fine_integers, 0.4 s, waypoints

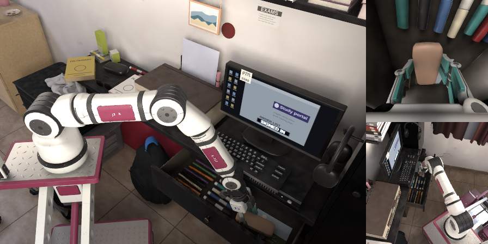R 118 -671 652, -12 -35 -93, 83 -55 10, 58. Camera -439 -359 1675, 74 -7 -67, -9 -100 1
11849,-67119,65246,25342,13227,-3977,5777

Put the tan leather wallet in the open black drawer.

11872,-67338,63849,25322,13226,-3999,4820
